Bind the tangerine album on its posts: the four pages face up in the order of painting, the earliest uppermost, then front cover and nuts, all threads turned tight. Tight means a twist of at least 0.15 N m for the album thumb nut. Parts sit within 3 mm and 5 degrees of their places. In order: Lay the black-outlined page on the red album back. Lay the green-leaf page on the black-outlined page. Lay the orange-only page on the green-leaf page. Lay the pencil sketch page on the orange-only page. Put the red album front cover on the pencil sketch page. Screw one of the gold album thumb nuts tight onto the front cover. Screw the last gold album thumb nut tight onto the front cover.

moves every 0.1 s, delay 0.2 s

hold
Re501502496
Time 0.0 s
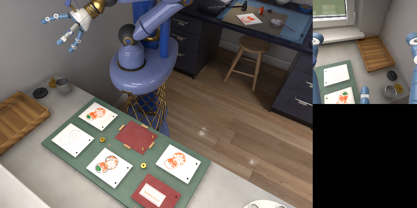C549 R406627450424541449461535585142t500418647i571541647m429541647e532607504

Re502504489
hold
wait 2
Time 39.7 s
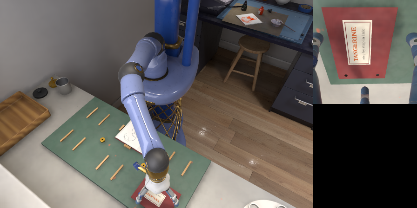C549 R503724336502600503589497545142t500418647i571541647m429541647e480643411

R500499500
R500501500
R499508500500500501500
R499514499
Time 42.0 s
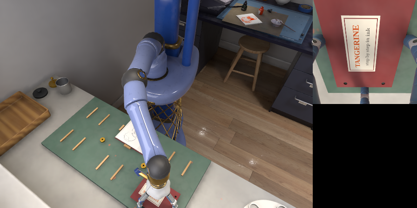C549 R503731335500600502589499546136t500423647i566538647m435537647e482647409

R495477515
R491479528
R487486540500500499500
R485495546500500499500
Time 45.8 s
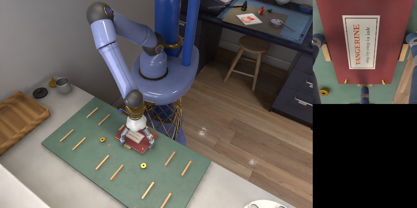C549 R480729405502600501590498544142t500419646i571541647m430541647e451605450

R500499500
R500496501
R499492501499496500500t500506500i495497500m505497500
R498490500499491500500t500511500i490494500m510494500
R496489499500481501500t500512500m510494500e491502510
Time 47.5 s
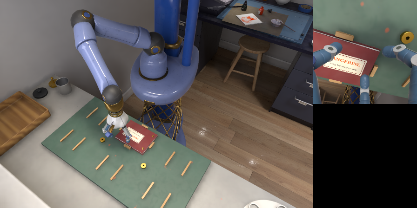C549 R460722403502600502422500563068t500450647i534520641m468518639e428620467

R478500498500444501500t500512488i497498497m502499498e489517510
R478500498500444501500t500512489i497498499m502498499e490517509
R477500498500444501500t500510493i498499500e491517509
R479503498500444501500t500506499i499499500m501499500e492517507
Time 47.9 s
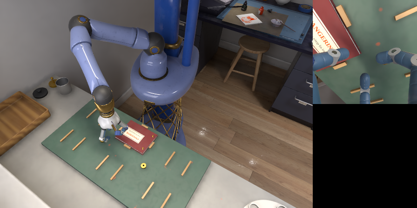C549 R451722402501600501401501486045t500465637i525514633m476514633e423628471

R482506499500444501500t500500503i492495496m508496496e493518505
R485509499500444501500t500494503i499500500m501500500e494518502
R488511499500444501500t500500498e495517501
R492511499500447501500t500506496i501501501m499501501e496515500
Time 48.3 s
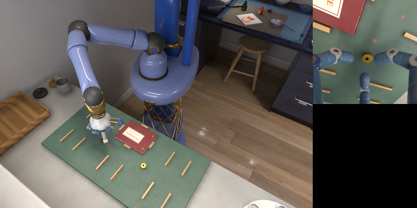C549 R442724402501600501452502412034t500470636i520511631m480511631e419638475

R495510499500451501500t500506497i502501501m498501501e496514501
R497508500500462501500e497514499
R498506500501477501500e493534504
R499503500500490500500e492547507
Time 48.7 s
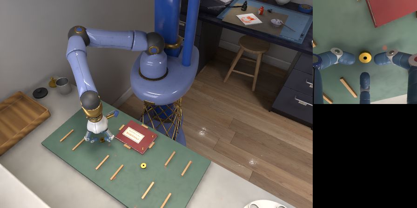C549 R440728401501600501514501401035t500474632i522513632m478513632e417643475

R499501500500498500500
hold
hold
hold
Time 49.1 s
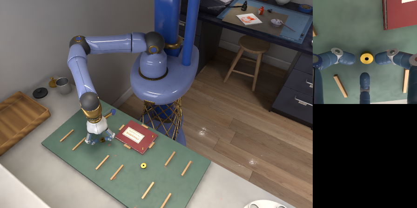C549 R439730401501600502529501404036t500474633i523513633m477513632e415656477

R501505500
R503511500e500509498
R502513500
R501511500
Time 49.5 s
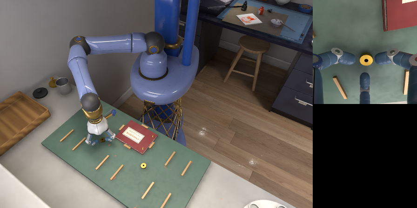C549 R440731401501600502528502404036t500474633i523513633m477513632e415656477

hold
R500502500
Rt500502500i498499500m502499500
Rt500508500i493496500m507496500
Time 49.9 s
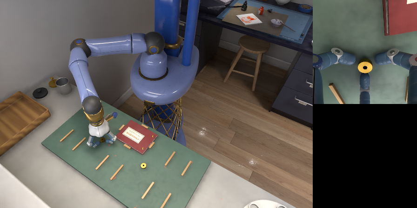C549 R440735401501600502528502404036t500474632i522513632m477513632e415659476

Rt500511500i490494500m510494500
Rt500501499i498499499m502499499
Rt500503498i494497497m506497497
Rt500505496i491495494m509495494
Ri491495494m510495494
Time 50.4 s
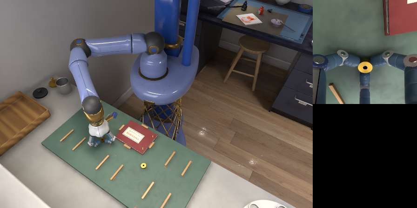C549 R440735401501600502528502404022t500481632i517510632m483509632e415659476

Rt500506497i491495495m509495495
hold
hold
R501489500t500506497
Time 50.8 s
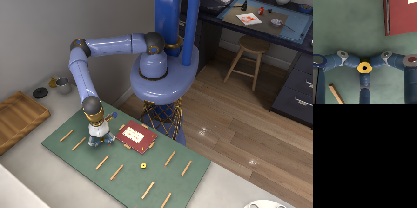C549 R440735401501600502528502404018t500482631i515508631m485508631e415659476

R504478499
R518476494501498500500e503489488
R534481487501495500500e505491478
R545490483500492500500e508495469
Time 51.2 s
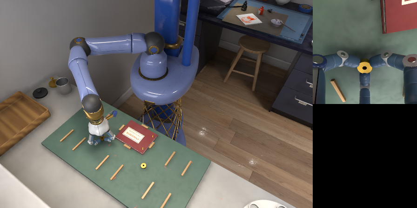C549 R441731401501600502528502404018t500483631i515508631m485508631e415657476

R550496482500491500500e511499463
R552499482500490499500e514502460
R552500482500490499500e515502462
R550501482500490499500e519503460
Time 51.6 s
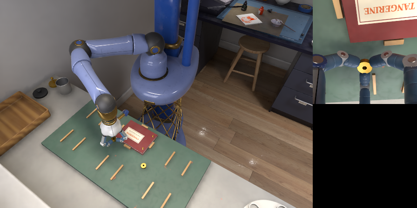C549 R458725395500600503538502407018t500483631i515508631m485508631e418654464

R547503483500490499500e519503464
R535506487500492499500e515505474
R523508492499494499500e510506484
R511506497e506505491
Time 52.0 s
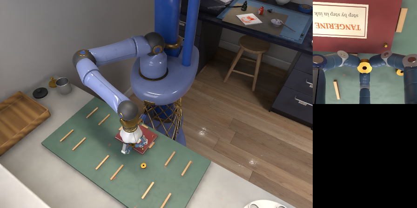C549 R481726387500600503552503415018t500483631i515508631m485508631e428656444

R503502499500498500500
R500500500500499500500
hold
hold
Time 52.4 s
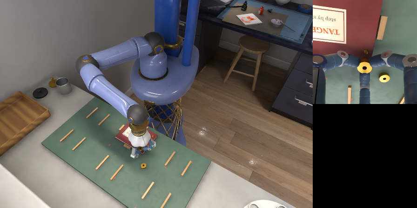C549 R485728385500600503556502417018t500483631i515508631m485508631e429657442

R502499504499500499500
R504500507
R505500509
R505501508
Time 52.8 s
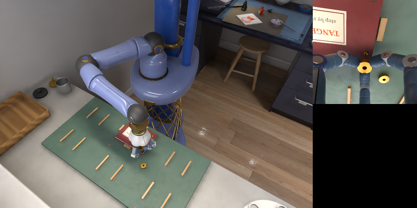C549 R486728386501600502556501417018t500483631i515508631m485508631e429657443

R504501505
R502502502
R501503500
R500504500
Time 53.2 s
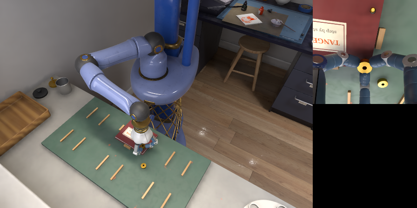C549 R487729389501600502556501417018t500483631i515508631m485508631e428657444

R500504500
R499504500
hold
hold
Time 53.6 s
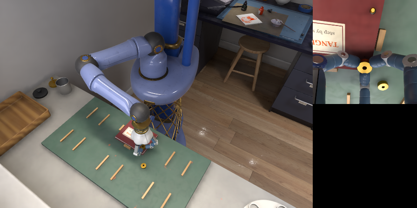C549 R487731389501600502556501417018t500483631i515508631m485508631e428658443

hold
R500500500
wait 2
R500500500500524500500e500502500
R500499500500549500500
R500499500500559500500e500500500
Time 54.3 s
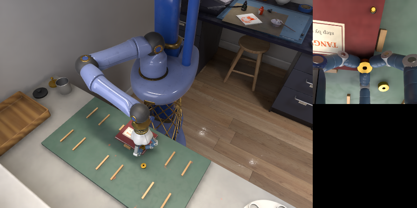C549 R487731389501600502553501415018t500483631i515508631m485508631e428658443

R500499500501559499500
R500499500501559499500e500501500
R499499500500559500500
R499500500500559500500e499500501
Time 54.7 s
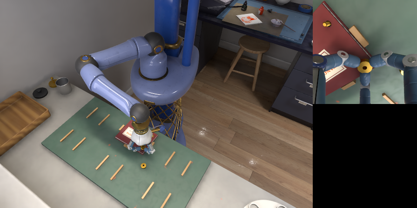C549 R487731389501600502461503408018t500483631i515508631m486509631e428658443

R499500500500559500500i490497494m507494495
R500499500501559499500e500499501
R500499501501559499500
R500499501500559500500e500500500
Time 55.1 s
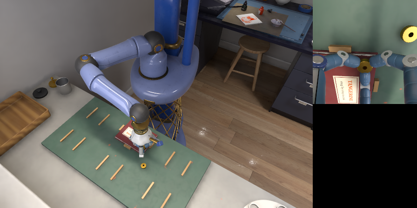C549 R487731389501600502408501460018t500483631i515508631m485508631e428657443

R500499501500559500500
R500500501501559500500e500498500
R500500501501559500500
R500499500500559500500e500500500
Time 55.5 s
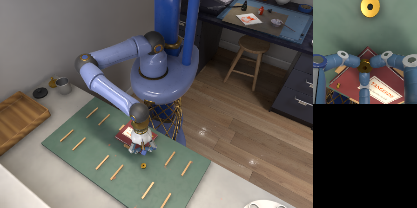C549 R487731389501600502411500545018t500483631i514509631m485508631e428656444

R500499501500559500500
R501500501501559499500
R501500501501559499500t500506496i492496495m509496495e501497500
R501499501501559500500e501501499
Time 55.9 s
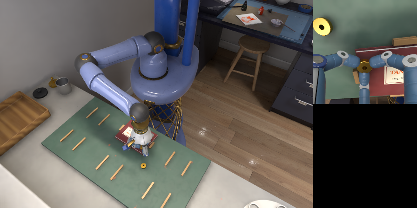C549 R487731389501600502476499597018t500483631i514509631m485508631e428656444

R500499500501559500500
R500499500501559500500e501495499
R500499500501559500500e501497499
R501499500501559500500
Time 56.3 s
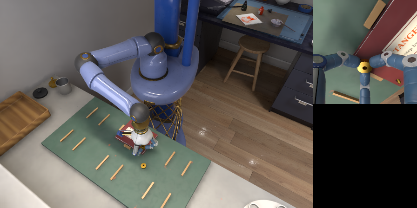C549 R487731389501600502559498581018t500483631i515508631m485509631e428655444

R501500500500559500500e501497499
R501499500500559500500
R500499500501557499500t500504498i493497496m506496496e500499500
R500499500501538500500t500501499i498499499m502499499
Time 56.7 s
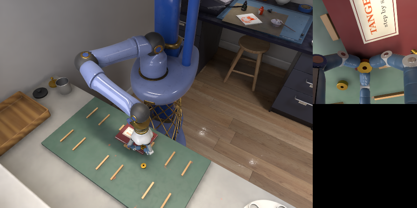C549 R487731389501600502600499496018t500483631i515508631m485509631e429652443

Rt500499500i501500500m499500500
R500498500500482500500t500499500i501501500m499501500
R499497500499455500500t500498500i501501500m499501500e498502503
R499498500499442500500t500498499i502501499m498501499
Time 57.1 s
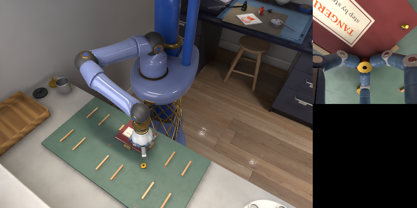C549 R487731389501600502594500466021t500481631i516509632m484509632e429652443

R500499500499439500500e499504501
R500499500500439500500t500499500e499505500
R500500500500439500500
R500500500499440501500t500499501i501501501m499501501e499505500
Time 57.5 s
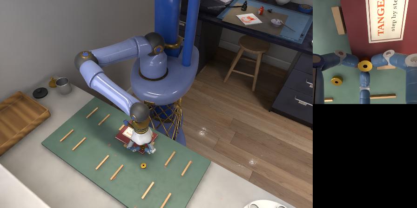C549 R487730389501600502588498547025t500479631i518510631m482510631e429653443

R500500500499440501500t500499501
R499500500499440500500t500499501m499501501e499504501
R500500500499440500500t500499501
R500500501499439500500e499504501
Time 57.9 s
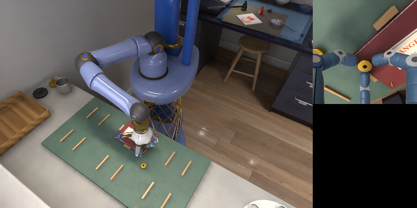C549 R487730389501600502509498600027t500478632i519511632m481511632e429655443

R500500500499439500500i501500501
R500500500499440500500e500504500
R500499500499440500500
R500499500499440500500e501503499
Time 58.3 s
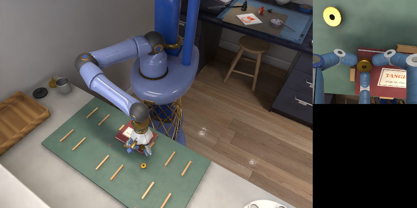C549 R487730389501600502428500569028t500478632i519511633m481511632e428656444

R500500500499440501500e500503500
R500500500499440501500
R500500500500440500500e500501500
R500500500500440500500e500503500
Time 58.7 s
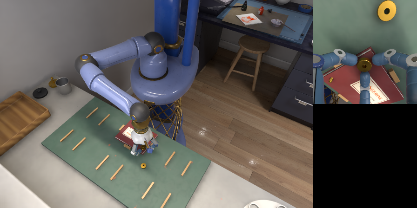C549 R487730389501600501401501488028t500478632i519511633m481511632e428656444

R500500500500440500500e499503501
R500499500499440500500e499502501
R500500500499440500500t500503500i497499500m502499501e499502501
R500500500499439501500t500505500i495498500m504498501e500501500
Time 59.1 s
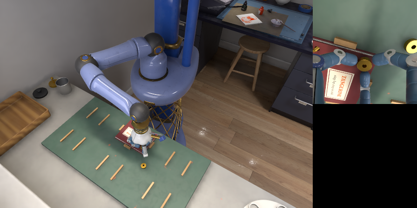C549 R487730389501600502447502415028t500478632i519511633m481511632e428657444

R500500500500444501500t500505500
R500499500500464500500t500504500i495497500m505497500e500500500
R500500500500487500500t500500499i498498498m502499498
R500500500500498500500t500503497i495496495m506497495
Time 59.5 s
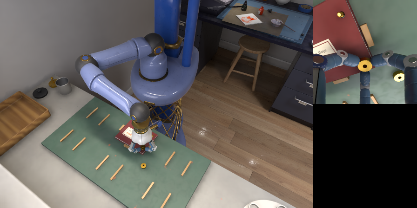C549 R487730389501600502515502401021t500482633i516510633m484509633e428658444

Rt500506495i491494492m510495492
Ri490494493m510494493
Ri491494494
hold
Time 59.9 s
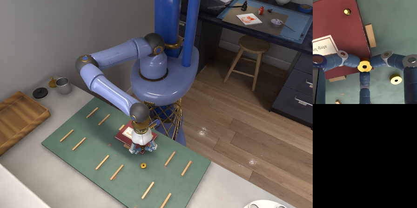C549 R487730389501600502520502402018t500482631i515509631m485508631e428658444

R500499500500513500500m509496495
R500499500500536500500e500498500
R500500501500553500500
R500500501501559500500e500499500
R499499501501559499500
